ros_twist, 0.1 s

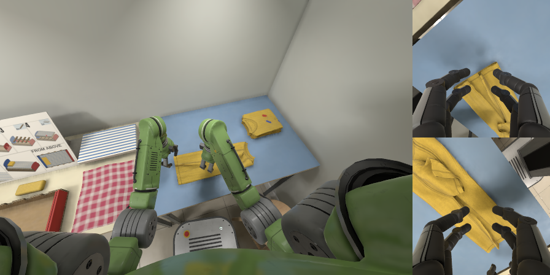R 391 -73 892, 1 0 -100, -82 57 -1, 40, tips 18 -28 147, 18 28 147, -18 29 146, -18 -28 146. L 452 124 873, 2 -3 -100, 89 -45 3, 40, tips 19 28 147, 18 -28 147, -18 -28 147, -18 28 147. Base. Head -8 56. Camera 103 -10 1544, 55 -8 -83, -14 -99 0

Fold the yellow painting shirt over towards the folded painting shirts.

right_twist: {linear: {x: -0.022, y: 0.107, z: -0.013}, angular: {x: -0.07, y: 0.00, z: -0.58}}
right_gripper: {position: 0.040}
right_thumb: {thumb_x: 0.000, thumb_y: 0.000, thumb_z: 0.000}
right_index: {index_x: 0.000, index_y: 0.000, index_z: 0.000}
right_middle: {middle_x: 0.000, middle_y: 0.000, middle_z: 0.000}
right_ring: {ring_x: 0.000, ring_y: 0.000, ring_z: 0.000}
left_twist: {linear: {x: 0.011, y: 0.026, z: -0.021}, angular: {x: -0.09, y: -0.08, z: -0.59}}
left_gripper: {position: 0.040}
left_thumb: {thumb_x: 0.000, thumb_y: 0.000, thumb_z: 0.000}
left_index: {index_x: 0.000, index_y: 0.000, index_z: 0.000}
left_middle: {middle_x: 0.000, middle_y: 0.000, middle_z: 0.000}
left_ring: {ring_x: 0.000, ring_y: 0.000, ring_z: 0.000}
cmd_vel: {linear: {x: 0.000, y: 0.000}, angular: {z: 0.00}}
head: {pan: 0.00, tilt: 0.00}
